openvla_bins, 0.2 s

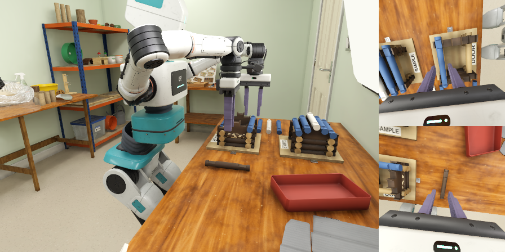R 137 -2 836, 2 95 30, -31 29 -91, 40. L 274 -58 1059, 2 96 29, -95 -8 30, 40. Base. Camera 404, -2 -96 -29

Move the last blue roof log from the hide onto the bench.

128 128 128 128 128 128 79 129 138 130 128 128 127 79 128 128 128
